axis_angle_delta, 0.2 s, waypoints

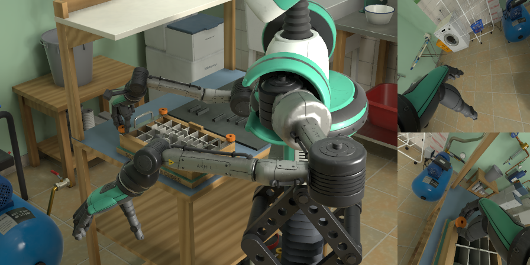R 583 -315 897, -1 1 -100, 75 -66 -1, 22, tips 14 28 125, 24 66 125, 7 63 125, -10 40 59, -21 40 54. L 335 449 1069, 0 0 -100, -100 0 0, 96, tips 15 12 123, 21 -106 124, 4 -106 125, -13 -107 122, -28 -104 102. Base. Camera -84 1411 1833, 21 -86 -47, -98 -22 -3

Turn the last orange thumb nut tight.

right position: 0.3 0.1 0.1; rotation: -0.02 -0.01 -1.00 31.2; gripper: 0.8; thumb: 0.0 0.4 -0.1; index: -0.1 0.0 0.0; middle: 0.0 0.0 0.0; ring: 0.0 0.0 0.0; little: 0.0 0.0 0.0
left position: 0.1 0.0 0.0; rotation: -0.57 0.81 -0.10 0.1
base: 0.0 0.0 0.0
